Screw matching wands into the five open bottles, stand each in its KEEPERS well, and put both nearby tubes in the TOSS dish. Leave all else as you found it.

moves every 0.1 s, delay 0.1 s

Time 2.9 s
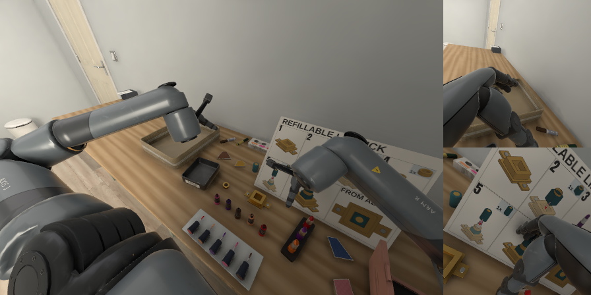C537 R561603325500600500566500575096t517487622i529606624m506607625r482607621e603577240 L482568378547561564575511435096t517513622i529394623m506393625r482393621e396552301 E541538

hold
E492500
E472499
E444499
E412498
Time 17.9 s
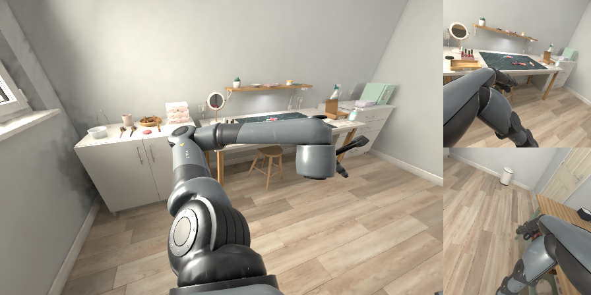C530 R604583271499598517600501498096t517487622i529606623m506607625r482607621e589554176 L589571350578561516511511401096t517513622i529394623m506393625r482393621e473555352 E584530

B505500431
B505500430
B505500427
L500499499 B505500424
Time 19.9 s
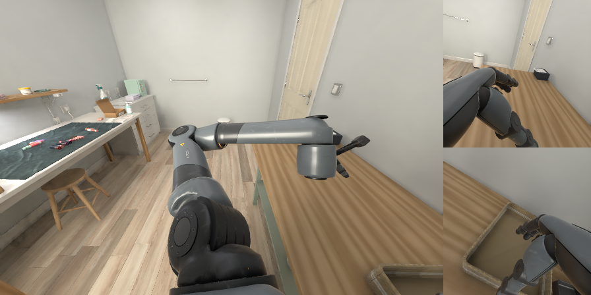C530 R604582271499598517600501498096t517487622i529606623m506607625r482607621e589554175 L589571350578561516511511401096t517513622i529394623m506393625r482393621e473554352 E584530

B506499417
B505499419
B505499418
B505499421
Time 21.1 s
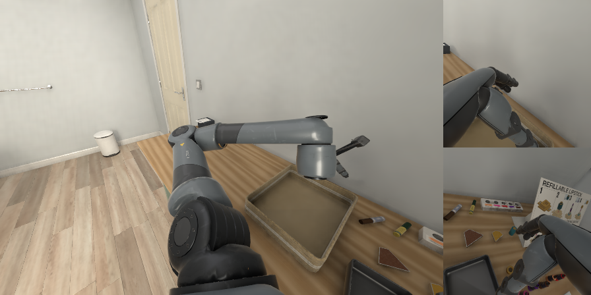C530 R604582271499598517600501498096t517487622i529606623m506607625r482607621e589554175 L589571350578561516511511401096t517513622i529394623m506393625r482393621e473554352 E584530

B504499443
R500500500 B503499447
B503499450
B503499454
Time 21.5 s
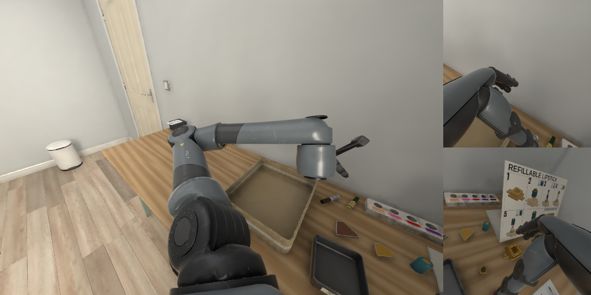C530 R604582271499598517600501498096t517487622i529606623m506607625r482607621e589554176 L589571350578561516511511401096t517513622i529394623m506393625r482393621e473554352 E584530

B503499458
R500500501 B502499462
L499500501 B502499465
B502499468
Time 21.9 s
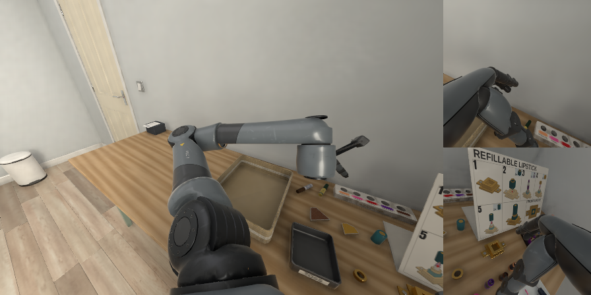C530 R604582271499598517600501498096t517487622i529606623m506607625r482607621e589554176 L589571350578561516511511401096t517513622i529394623m506393625r482393621e473555352 E584530

B501499472
B501499476
B501499480
R499500500 B501499484
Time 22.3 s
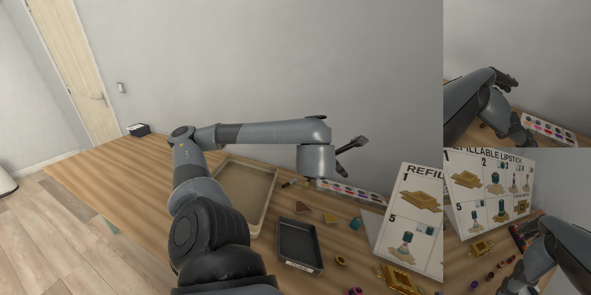C530 R604582271499598517600501498096t517487622i529606623m506607625r482607621e589554176 L589571350578561516511511401096t517513622i529394623m506393625r482393621e473555352 E584530

R499500501 L499500501 B500499489
B500499493
L499499500
hold
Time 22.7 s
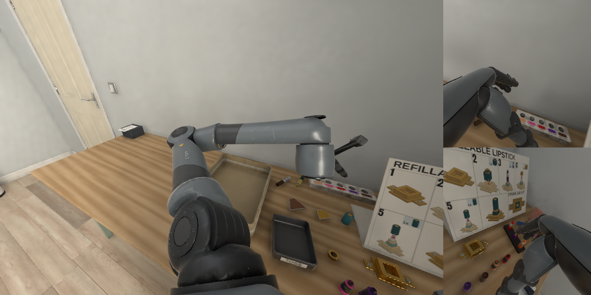C530 R604582271499598517600501498096t517487622i529606623m506607625r482607621e589554176 L588571350578561516511511401096t517513622i529394623m506393625r482393621e473555351 E584530

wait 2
B500500500 E499501
E486506
E461516
E427528
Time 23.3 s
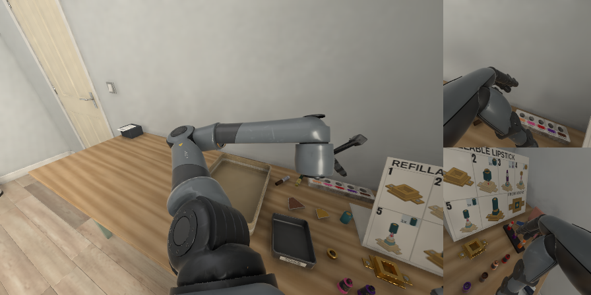C530 R603582275499598517600501501096t517487622i529606623m506607625r482607621e590554179 L585571353578561518514511402096t517513622i529394623m506393625r482393621e469555351 E582531

E396540
E373549
E360554
E360554
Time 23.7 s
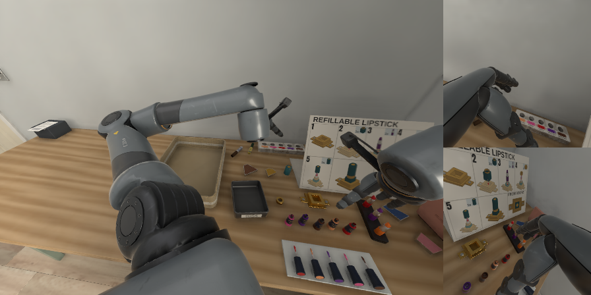C540 R572578316491598515590501544096t517487622i529606623m506607625r482607621e602550224 L522567378562561550555511418096t517513622i529394623m506393625r482393621e419551326 E557541

E374549
E400539
E434525
hold
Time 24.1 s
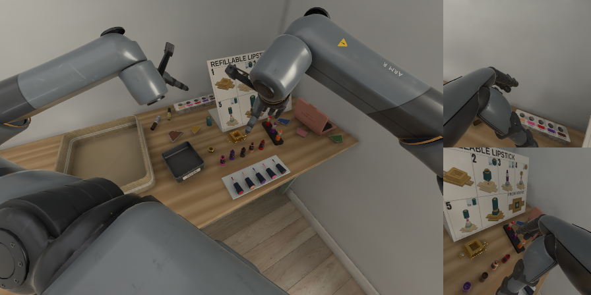C552 R519574343485598509555501583096t517487622i529606623m506607625r482607621e591546279 L444563371528561574590511457096t517513622i529394623m506393625r482393621e381547274 E526552

hold
hold
hold
hold
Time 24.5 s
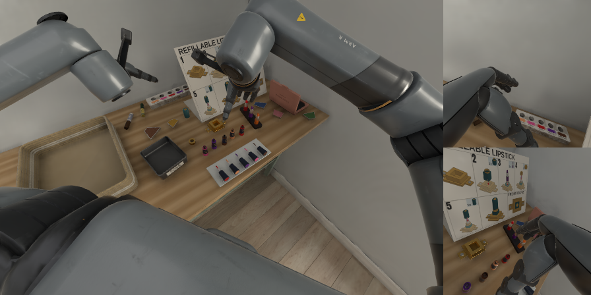C554 R510574344484598507549501587096t517487622i529606623m506607625r482607621e587546286 L433562367522561576593511464096t517513622i529394623m506393625r482393621e378546265 E522554

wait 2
Rm500498500
Rm500481499r501490501
Rm500456486r504458495
Ri500499500m500444464r505437468
Rm500457457r504447448
